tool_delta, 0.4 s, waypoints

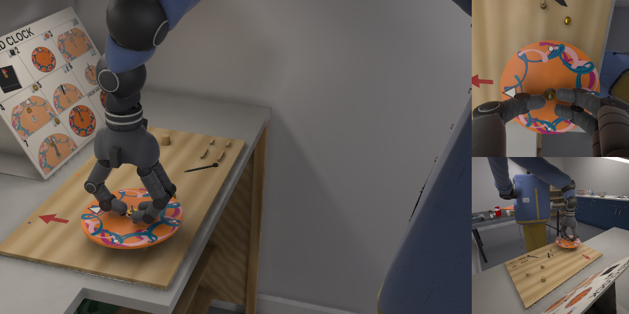R -168 568 803, 0 100 -1, 97 0 -25, 15, tips 0 -19 158, 15 18 160, -15 18 160. Base. Camera 631, 2 49 87, 100 -3 0

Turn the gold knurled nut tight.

R503505500500499402499t500500500i500500500m500499499 B500500500
